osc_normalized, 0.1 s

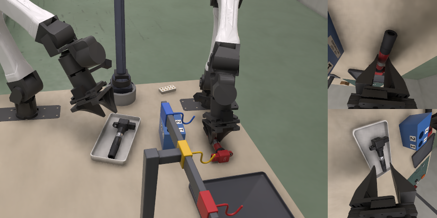R 189 -53 88, 34 41 -85, 29 81 51, 38. L 264 251 16, 37 3 -93, -6 100 0, 21. Camera 980 -92 685, -78 20 -59, 19 98 7

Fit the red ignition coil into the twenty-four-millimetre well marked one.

[0.020, 0.020, 0.044, 0.003, -0.022, 0.045, -0.54, -0.013, 0.003, 0.025, 0.003, 0.015, 0.000, 0.70]
